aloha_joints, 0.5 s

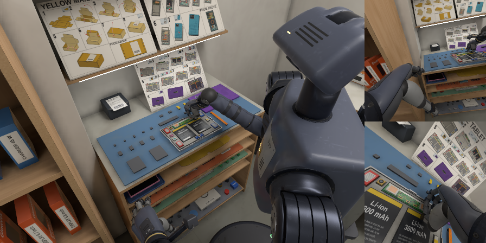R joints -8 21 20 121 3 -87 34, 412 -448 22, 2 -1 -100, 72 -70 2, 0, tips 18 40 104, 21 51 105, 6 44 66, -10 40 59, -21 40 54. L joints -4 33 5 134 71 -71 5, 389 146 145, -3 -56 -83, -84 46 -28, 96, tips 15 12 123, 21 -106 124, 4 -106 125, -13 -107 122, -28 -104 102. Torso joints 688. Camera 219 468 817, 20 -73 -66, -97 -23 -4
[-0.078, 0.568, 0.079, 2.337, 1.239, -1.241, 0.089, 1.00, 0.015, 0.012, 0.123, 0.021, -0.106, 0.124, 0.004, -0.106, 0.125, -0.013, -0.107, 0.122, -0.028, -0.104, 0.102, -0.137, 0.366, 0.349, 2.116, 0.058, -1.520, 0.586, 0.00, 0.018, 0.040, 0.104, 0.021, 0.051, 0.105, 0.006, 0.044, 0.066, -0.010, 0.040, 0.059, -0.021, 0.040, 0.054, 0.688]

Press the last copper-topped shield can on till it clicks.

[-0.074, 0.569, 0.079, 2.337, 1.240, -1.244, 0.093, 1.00, 0.015, 0.012, 0.123, 0.021, -0.106, 0.124, 0.004, -0.106, 0.125, -0.013, -0.107, 0.122, -0.028, -0.104, 0.102, -0.131, 0.368, 0.344, 2.120, 0.062, -1.548, 0.582, 0.00, 0.018, 0.042, 0.104, 0.020, 0.049, 0.105, 0.006, 0.044, 0.066, -0.010, 0.041, 0.058, -0.021, 0.040, 0.053, 0.687]
